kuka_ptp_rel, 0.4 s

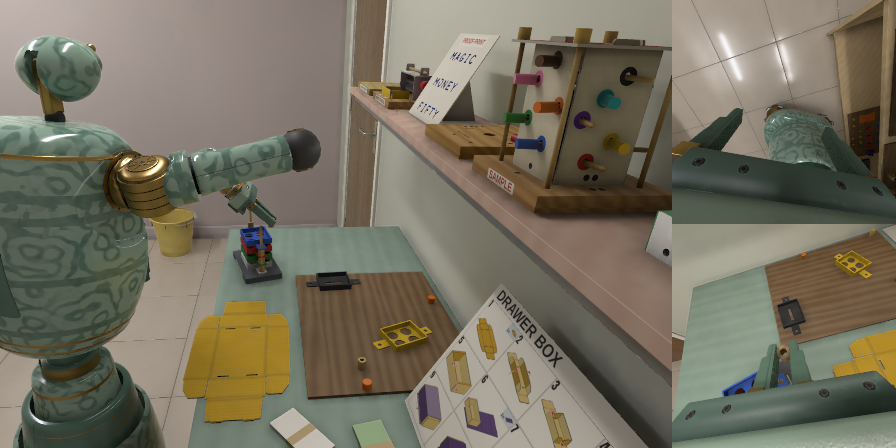R joints 116 48 -117 137 123 -146 27, 410 -315 996, 33 -63 -70, -89 -46 -1, 16. L joints 7 -3 -9 111 51 -141 63, 371 179 725, 0 0 -100, 0 -100 0, 110. Torso joints 298. Base. Camera -586 -897 1482, 85 34 -40, 38 -92 4

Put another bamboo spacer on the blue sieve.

R: PTP_REL {A1 1.84, A2 -12.05, A3 -0.07, A4 -2.24, A5 4.34, A6 3.61, A7 4.12}
R: GRIP(0.4)
